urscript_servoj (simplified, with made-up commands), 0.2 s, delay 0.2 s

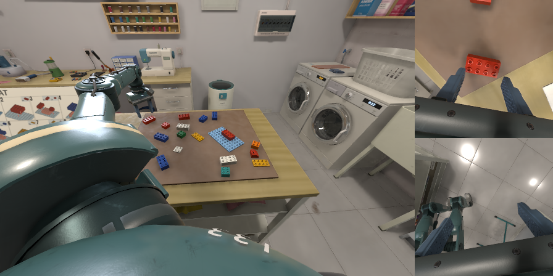R joints 28 105 -9 120 -68 101 -153, 302 -413 229, 0 0 -100, 0 -100 0, 110. L joints 86 78 -93 29 95 -86 -134, 317 764 64, -1 0 -100, -100 -8 1, 62. Torso joints 403. Base. Head 45 41. Camera 89 59 459, 53 53 -66, 71 -71 0
right: servoj([0.4950, 1.8287, -0.1530, 2.0879, -1.1922, 1.7558, -2.6729])
right: rq_move(0)
left: servoj([1.5082, 1.3551, -1.6315, 0.5124, 1.6647, -1.5076, -2.3399])
left: rq_move(112)
set_torso([0.403])
set_base([0.000, 0.000, 0.0000])
set_head([0.7840, 0.7190])

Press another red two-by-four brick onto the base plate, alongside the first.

left: servoj([1.5102, 1.3563, -1.6382, 0.5229, 1.6661, -1.5011, -2.3304])
